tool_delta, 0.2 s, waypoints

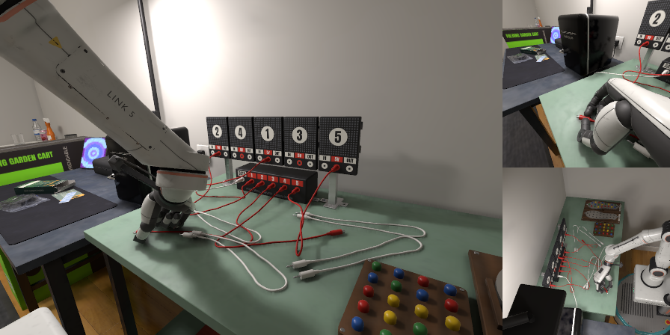R -292 319 543, -56 83 -1, -3 0 100, 0, tips 25 53 154, 26 79 156, 10 61 93, -14 58 84, -30 58 75. Base. Camera 1097, -2 28 96, 100 6 0

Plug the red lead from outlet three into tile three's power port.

R501500498500500500500t500507497i501494497m500500497r499501497l500501497 B500500500
